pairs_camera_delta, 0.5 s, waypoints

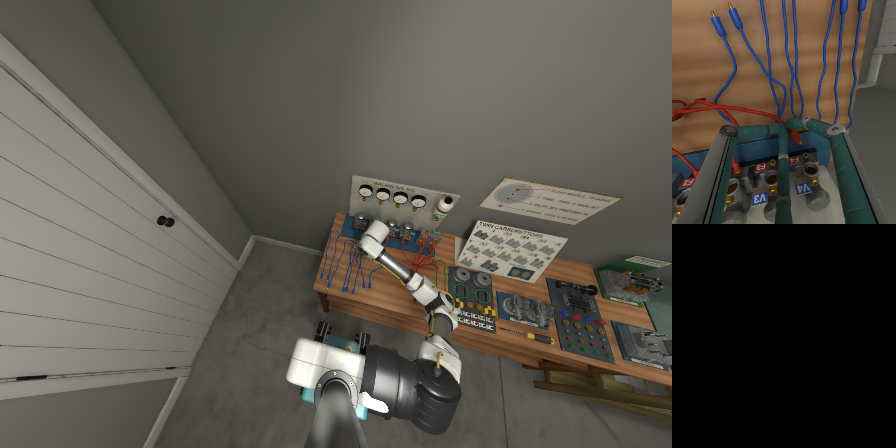R 142 123 1172, -8 31 95, -61 -77 20, 1, tips 0 -5 198, 11 3 200, -4 1 200. Base. Camera 1184, 0 -51 -86

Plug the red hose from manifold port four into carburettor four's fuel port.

position x=-33 y=-30 z=+75 rotation rx=+1.2 ry=+7.3 rz=+25.8 grip=+39 thumb thumb_x=+0 thumb_y=+21 thumb_z=-9 index index_x=-36 index_y=-17 index_z=-18 middle middle_x=+32 middle_y=-17 middle_z=-18
